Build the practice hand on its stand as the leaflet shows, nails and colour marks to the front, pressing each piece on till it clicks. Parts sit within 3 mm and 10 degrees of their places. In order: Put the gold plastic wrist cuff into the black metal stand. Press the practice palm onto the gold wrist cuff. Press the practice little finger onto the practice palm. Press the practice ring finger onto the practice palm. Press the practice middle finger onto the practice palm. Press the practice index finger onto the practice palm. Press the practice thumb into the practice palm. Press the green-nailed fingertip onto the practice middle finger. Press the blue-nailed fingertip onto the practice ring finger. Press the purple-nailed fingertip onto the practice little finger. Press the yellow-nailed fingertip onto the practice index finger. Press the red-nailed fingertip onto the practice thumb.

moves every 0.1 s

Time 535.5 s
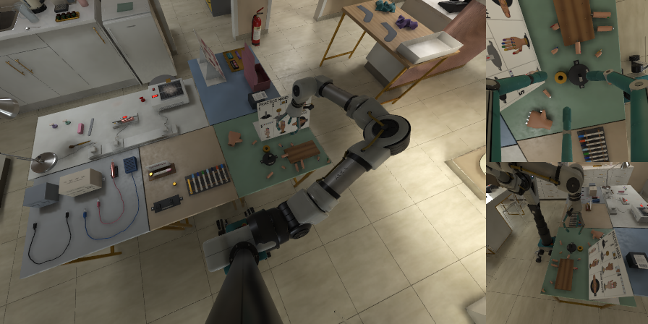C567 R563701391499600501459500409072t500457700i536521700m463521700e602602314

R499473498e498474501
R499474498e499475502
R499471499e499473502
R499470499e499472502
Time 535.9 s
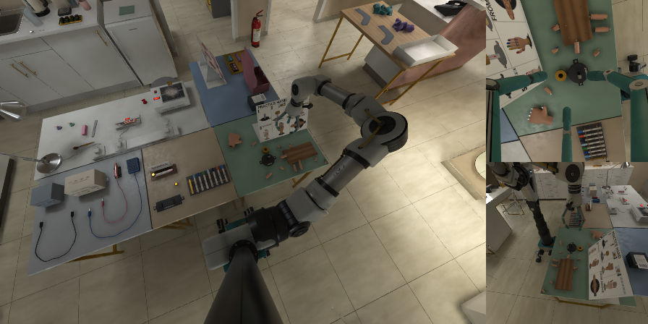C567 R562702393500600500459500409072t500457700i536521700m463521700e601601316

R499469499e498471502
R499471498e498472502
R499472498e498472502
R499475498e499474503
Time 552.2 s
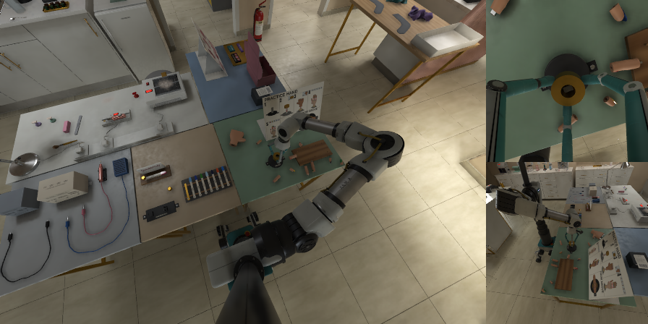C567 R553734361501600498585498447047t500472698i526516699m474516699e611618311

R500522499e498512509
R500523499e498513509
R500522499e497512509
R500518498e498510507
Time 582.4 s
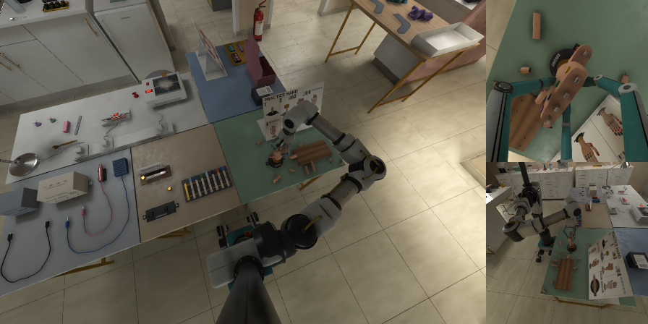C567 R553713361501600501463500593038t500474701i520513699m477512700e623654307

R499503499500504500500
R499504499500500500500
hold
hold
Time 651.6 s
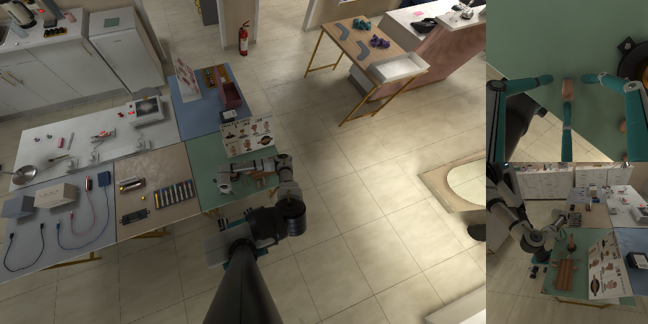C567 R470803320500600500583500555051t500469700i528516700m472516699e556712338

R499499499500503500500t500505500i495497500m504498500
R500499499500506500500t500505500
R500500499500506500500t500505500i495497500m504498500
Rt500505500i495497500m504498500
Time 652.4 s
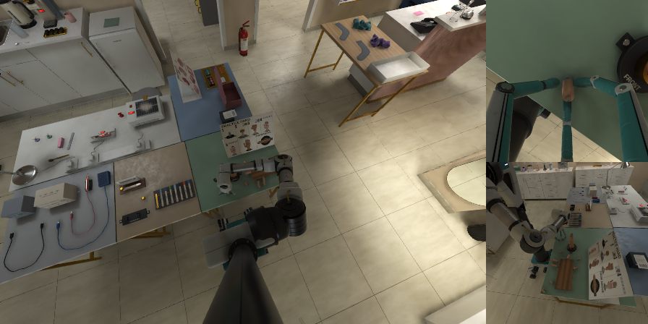C567 R470803320500600500586500550027t500481700i516509700m481511699e556713338

Rt500505500i495497500m504498500
Rt500505500i495497500m504498500
Rt500505500i495497500m504498500
Rt500500499i500500499m504498500
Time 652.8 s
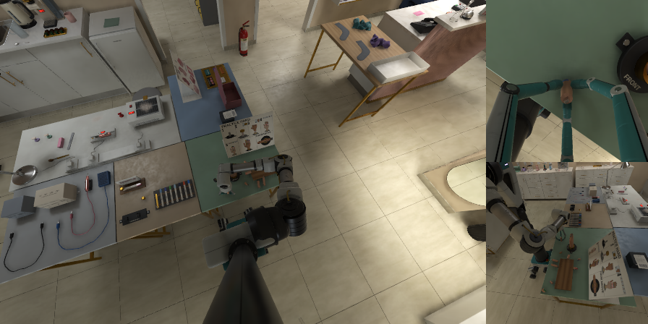C567 R470803320500600500586500550015t500487700i511506700m486509699e556713338

Rt500502499i498499499m500499500
Rt500508497i490494496m507495497
Rt500513496i484491494m513492495
Rt500512496i485491494m515492494
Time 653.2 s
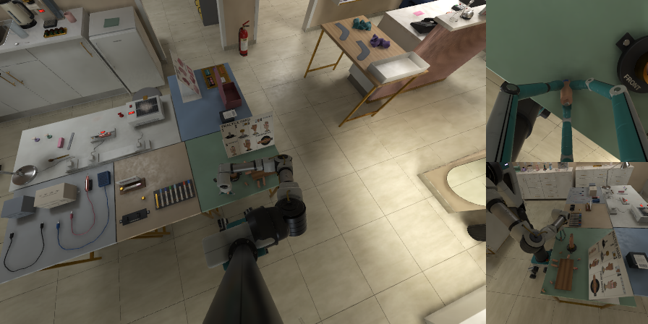C567 R470803320500600500586500550013t500488699i509506699m486508699e556713338

hold
hold
R499495499m515491494
R500490500500499499500
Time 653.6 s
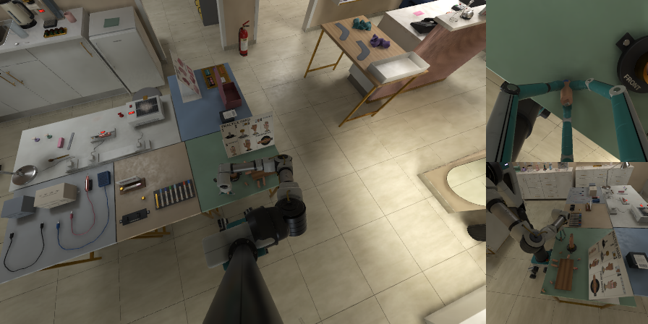C567 R470803320500600500586500550012t500489699i509506699m487508699e556713338

R500479502500493500500
R502469505500483500500
R503457510501469500500
R506449516501456499500
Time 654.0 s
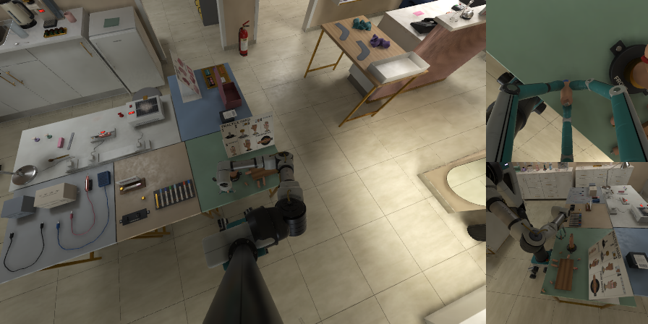C567 R471795322499600501578500563012t500489699i509506699m487508699e556708341

R508444523501447499500
R510442527501442498500i485491494m516491493
R511443531501441499500t500513496i483489493m518490493
R512445533501440498500t500515495i481488492m520488492
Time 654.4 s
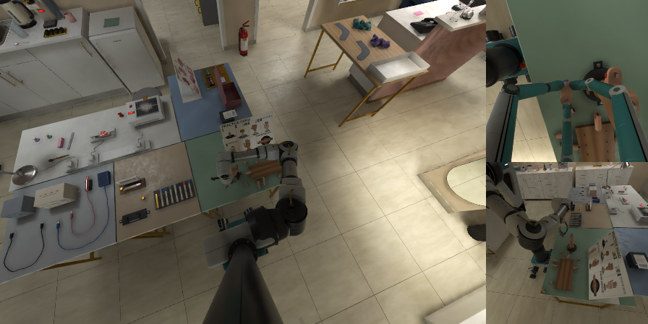C567 R474777330500600502528498596012t500489699i509505699m487508699e559693349

R513447536501440498500t500516494i480488491m521488491
R514450539501440498500
R515455541501440498500
R515462542502443498500
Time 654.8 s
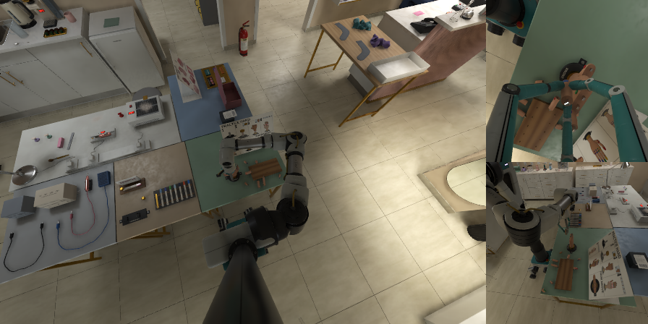C567 R478761343499600504463496593011t500489698i508505699m487508699e566677353

R513473536502452498500
R510483528501464498500
R506492516501479498500
Rt500512496i483491493m518489492
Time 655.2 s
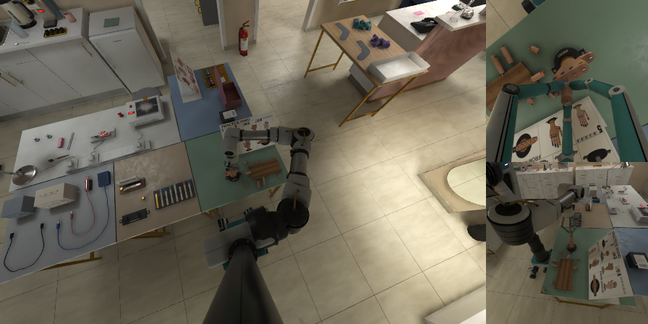C567 R482754353499600505426496567011t500489698i508505699m487508699e570671353

Rt500510497i487492494m515490494
hold
R499499499m515491494
hold
R499502499500499500500
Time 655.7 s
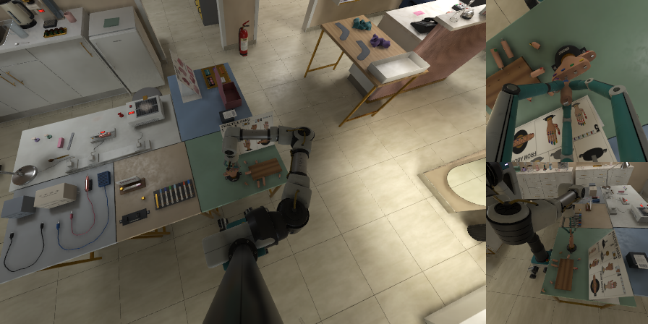C567 R482754354500600505424496565012t500488699i509505699m487508699e570670353

R499508499499499500500
R499515499
R500519500498499500500
R499519500
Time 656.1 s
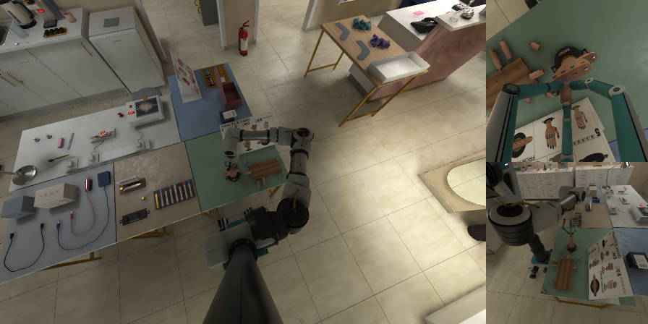C567 R482758354500600504423497564012t500488699i509505699m487508699e570672353

R499516500
R499512499
R500508499
R500504499
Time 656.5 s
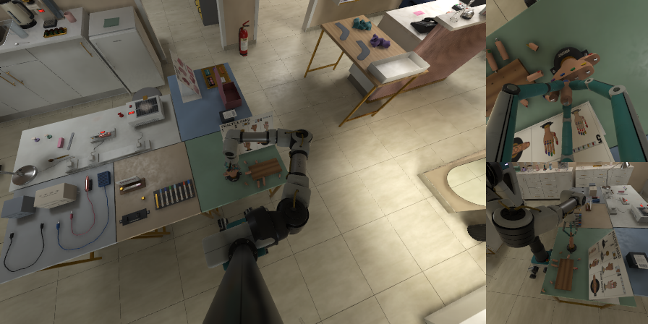C567 R482763354500600503423498564012t500488699i509505699m487508699e569674352

hold
hold
hold
R499502498i486493495
R499504498
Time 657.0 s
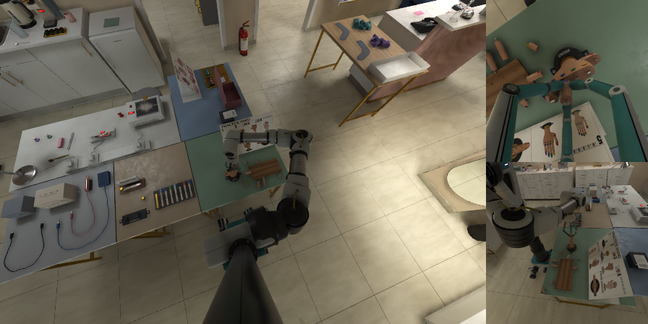C567 R482763354500600503423498564012t500488699i508505699m487508699e569675352

R499507498
R499509499
R500509499
R500510499t499512496i485491493m518490492
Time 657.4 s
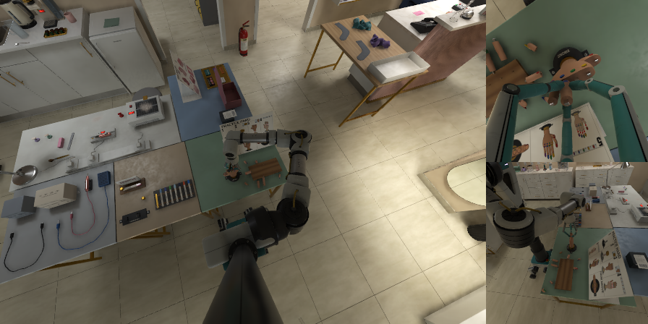C567 R482765355499600503423497564011t500489699i508505699m487507699e569676353

R500510499500500500500t499513496i483490493m520489492
Rt499515495i481489492m522487491
Rt500516494i481488491m520489492
hold
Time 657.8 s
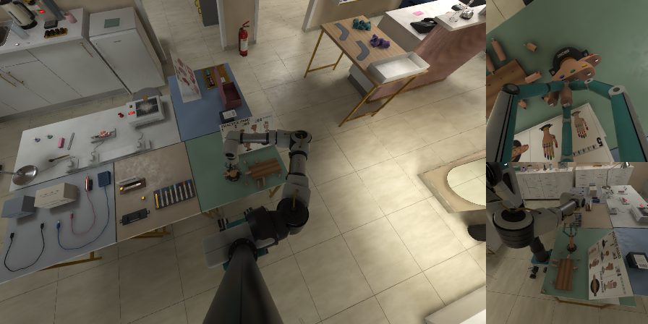C567 R481765355499600504423497564011t500489698i507505698m487507698e569676353

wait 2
R500504499
R500501499
R500498499
R500495499
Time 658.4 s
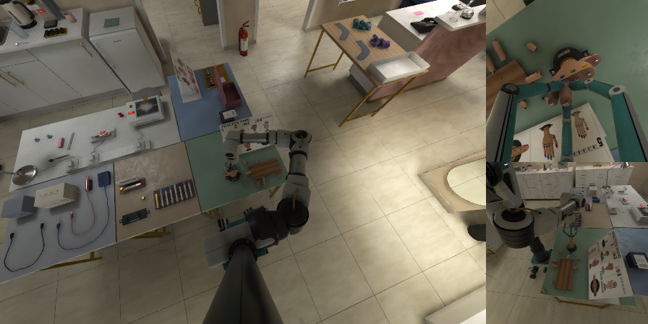C567 R482765355499600503423497564011t500489698i508505698m487507698e569676353

hold
hold
hold
R499498498t500508498i490494496m510494497
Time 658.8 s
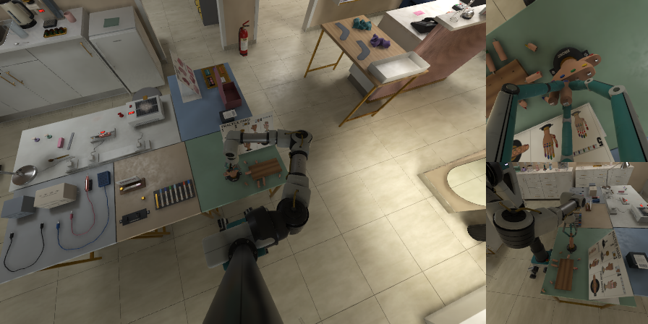C567 R482765354499600503423497564012t500488699i508505699m486508699e570675352

R499499499t500501500i499500500m501500500
R499500499t500499500i501500500m499501500
Rt500499499i501501499
Rt500499499i501501499m499501499
Rt500498500i502501500m498501500
Rt500494500i507504500m495503500
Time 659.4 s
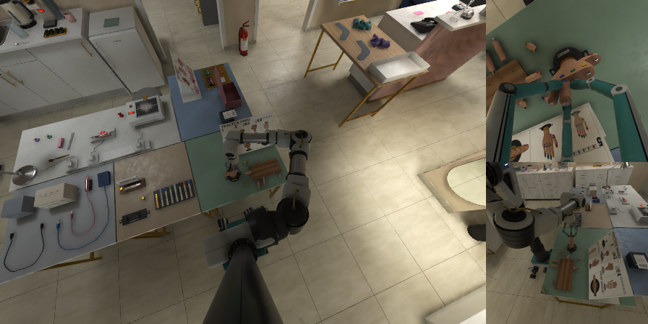C567 R482765355499600503423497564017t500485698i510506699m484509698e569676352

R500499498t500494501i507504501m496502501
Ri506503501m499501501
R500496498t500497501i504502501m500500501
R500490498
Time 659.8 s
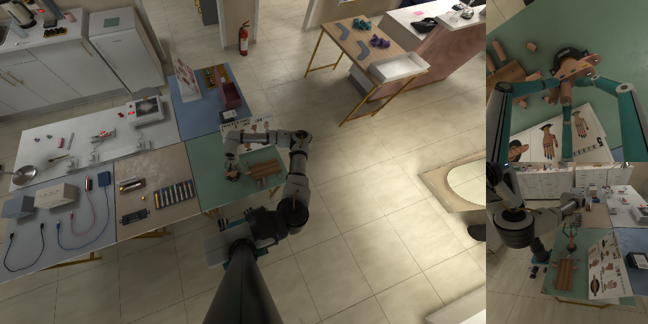C567 R482765354499600503423497564030t500479699i518510700m481511700e570676352

R499480499m499500500
R500469499500502500500
R502462502500509500500
R507458507501521501500
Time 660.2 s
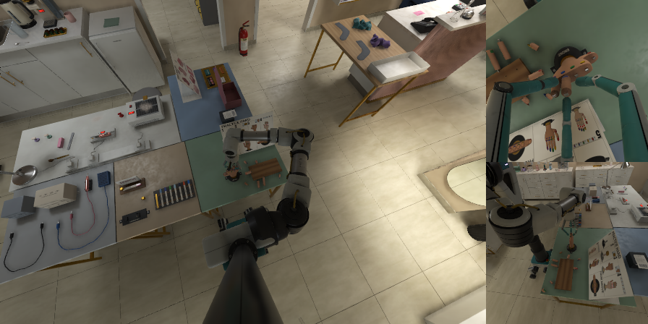C567 R482757355499600503425497566032t500478700i519511700m480511700e571672353

R516462512501535501500
R526468516502549502500
R535480516502558503500
R542492513502562504500
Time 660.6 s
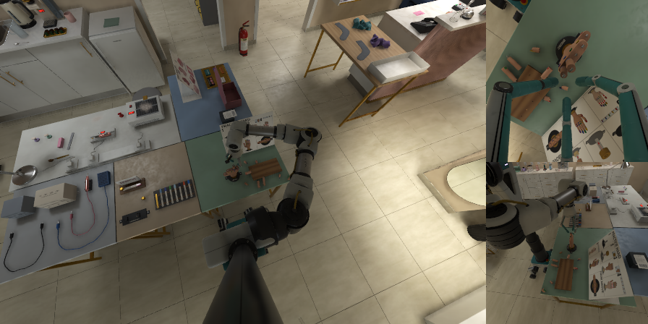C567 R489747360499600505462495592032t500478700i519511700m480511700e578668350

R545505508502564504500
R545515504502564504500
R544523499502564505500e541504474
R542528496502564505500e539506473
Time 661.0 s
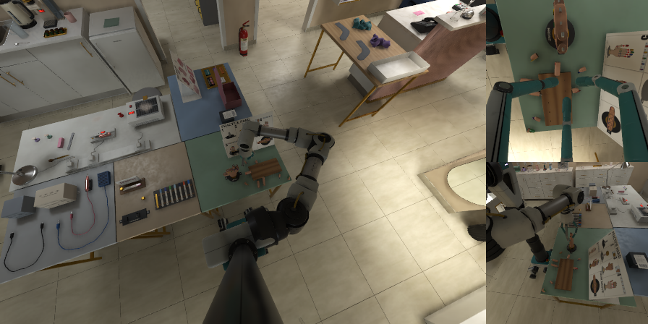C567 R503750362499600508531493595032t500478700i519511700m480511700e591669343

R539531493503564506500
R537534490502564506500
R535535489502564507500
R534536488502564508500
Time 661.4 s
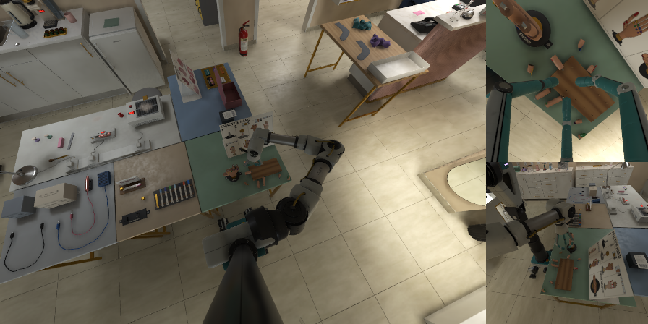C567 R516761360499599511586495551032t500478700i519511700m480511700e602672335

R532537486503564508500
R531538484503564508500
R529539482502564509500
R528540481502564510500
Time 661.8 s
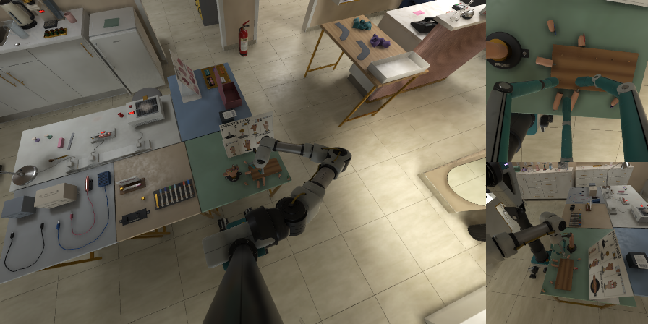C567 R526773356499599515598504483032t500478700i519511700m480511700e609675327

R526540480502564510500e517505479
R524540478502564510500e514505482
R521540476502563511500
R518539473502562511500
